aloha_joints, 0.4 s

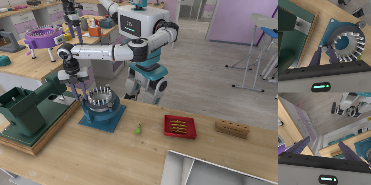R joints -16 126 25 114 -56 81 -146, 375 -333 303, 0 0 -100, 0 100 0, 128. L joints 90 17 -91 60 90 -90 108, 585 124 162, 0 0 -100, -91 42 0, 30. Torso joints 378. Base. Camera 744 759 685, -52 -57 -64, -75 66 2
[1.572, 0.299, -1.581, 1.050, 1.573, -1.565, 1.891, 0.24, -0.283, 2.198, 0.438, 1.992, -0.985, 1.410, -2.542, 1.00, 0.378, 0.000, 0.000, 0.000]

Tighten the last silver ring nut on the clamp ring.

[1.572, 0.300, -1.580, 1.055, 1.573, -1.565, 1.896, 0.00, -0.283, 2.197, 0.437, 1.992, -0.985, 1.410, -2.542, 1.00, 0.378, 0.000, 0.000, 0.000]
